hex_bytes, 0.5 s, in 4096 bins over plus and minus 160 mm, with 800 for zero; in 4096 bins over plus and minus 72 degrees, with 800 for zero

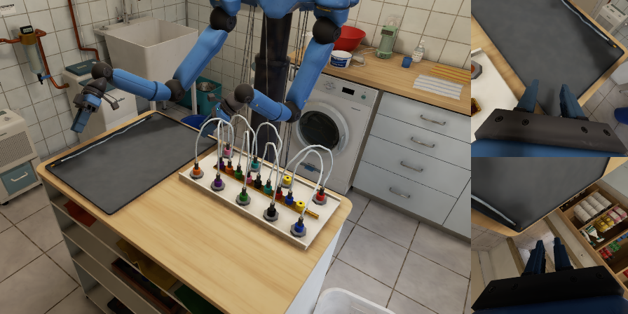R -524 665 1025, -29 64 -71, 67 -39 -63, 21. L -91 737 1162, -68 73 -6, -11 -2 99, 44. Base. Camera 820, 3 60 80, 100 -5 0

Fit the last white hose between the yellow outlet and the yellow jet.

788462B7991D8355DDC7C8147C69C77DB82E849895800800800
